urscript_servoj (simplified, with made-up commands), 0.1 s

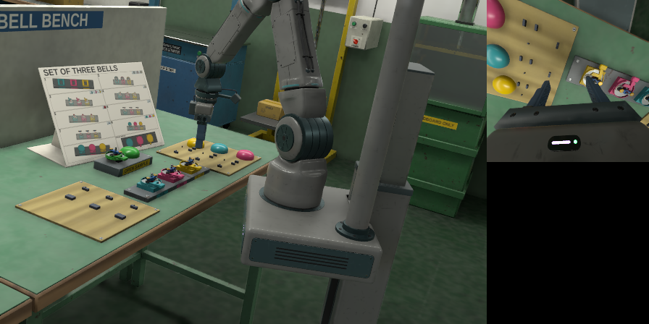R joints 55 21 6 124 -4 36 -46, 324 -306 83, 0 0 -100, 0 100 0, 71. Torso joints 483. Base. Camera 226 1330 595, -2 -95 -32, -99 -3 15
servoj([0.9519, 0.3624, 0.1076, 2.1604, -0.0648, 0.6205, -0.7991])
rq_move(91)
set_torso([0.483])
set_base([0.000, 0.000, 0.0000])

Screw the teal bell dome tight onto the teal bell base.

servoj([1.1456, 0.4291, 0.2167, 2.0559, -0.1437, 0.6701, -1.1932])
set_base([0.000, 0.000, -0.0003])
